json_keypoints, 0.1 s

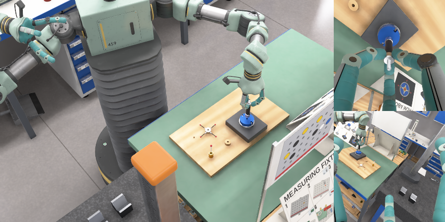R 266 -255 483, 65 75 -7, 74 -65 -17, 142, tips 0 -82 147, 71 41 147, -71 41 147. L 535 373 164, 0 0 -100, -100 -5 0, 12, tips 0 13 146, 12 -8 146, -12 -7 146. Base. Camera 1440 -166 1370, -62 15 -77, 31 95 -7
{"right": {"points": [187.8, -345.9, 491.3, 206.5, -202.4, 496.5, 325.9, -308.4, 468.9], "thumb": [0.0, -81.8, 146.7], "index": [70.7, 40.8, 146.7], "middle": [-70.7, 40.8, 146.7]}, "left": {"points": [534.9, 373.0, 283.9, 518.8, 372.2, 163.9, 550.6, 373.9, 163.9], "thumb": [0.0, 13.0, 146.3], "index": [12.2, -7.5, 145.9], "middle": [-12.4, -7.3, 146.1]}, "base": [0.0, 0.0, 0.000]}

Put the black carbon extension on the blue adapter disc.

{"right": {"points": [187.8, -345.7, 491.2, 206.5, -202.2, 496.5, 325.9, -308.3, 469.0]}, "left": {"points": [534.7, 373.1, 277.6, 524.3, 372.6, 157.6, 544.5, 373.7, 157.5], "thumb": [0.0, 1.0, 140.6], "index": [-3.7, 0.9, 136.9], "middle": [3.9, 2.3, 136.3]}}
